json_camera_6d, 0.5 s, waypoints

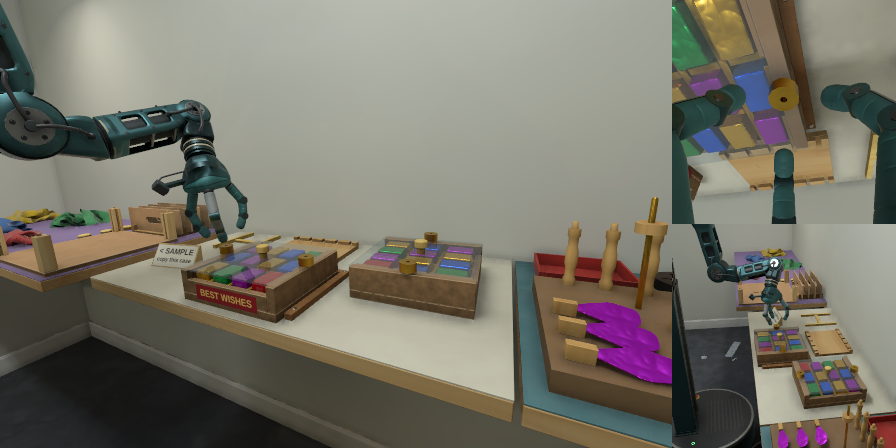R -246 12 676, 17 93 33, -31 -27 91, 67, tips 0 -43 153, 36 21 153, -36 21 153. Base. Camera 261, -4 -98 -21
{"arm": {"position": [-0.246, 0.012, 0.676], "rotation": [-0.935, 0.256, -0.244, -0.311, -0.266, 0.912], "gripper": 0.067, "thumb": [0.000, -0.043, 0.153], "index": [0.036, 0.021, 0.153], "middle": [-0.036, 0.021, 0.153]}, "base": [0.000, 0.000, 0.000]}

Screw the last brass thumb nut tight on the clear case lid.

{"arm": {"position": [-0.271, -0.032, 0.643], "rotation": [-0.867, 0.480, -0.135, -0.347, -0.385, 0.855], "gripper": 0.084, "thumb": [0.000, -0.050, 0.153], "index": [0.044, 0.025, 0.153], "middle": [-0.044, 0.025, 0.152]}, "base": [0.000, 0.000, 0.000]}
